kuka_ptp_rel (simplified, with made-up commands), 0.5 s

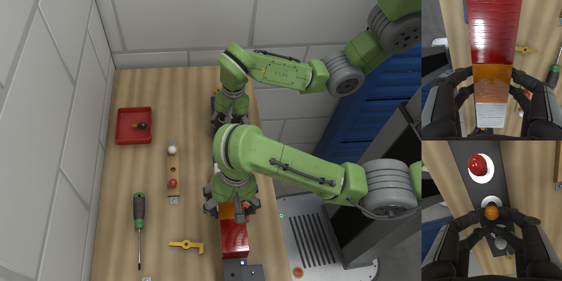R joints -1 -17 36 94 120 148 139, 418 -191 71, 0 0 -100, 95 -32 0, 18, tips 17 -16 146, 18 17 146, -18 6 142, -18 -6 142. L joints -15 -11 59 68 113 155 -56, 476 91 142, 0 1 -100, 100 -8 0, 52, tips 18 34 146, 18 -34 146, -18 -34 146, -18 34 146. Torso joints 809. Base. Camera 582 393 881, -10 -55 -83, -99 16 2

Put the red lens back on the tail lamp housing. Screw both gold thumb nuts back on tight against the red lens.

R: PTP_REL {A1 -0.22, A2 -0.25, A3 -0.04, A4 1.07, A5 -1.53, A6 1.87, A7 5.02}
R: GRIP(2.8)
L: PTP_REL {A1 -0.01, A2 -0.25, A3 0.14, A4 0.17, A5 -0.04, A6 0.04, A7 -0.03}
L: GRIP(37.0)
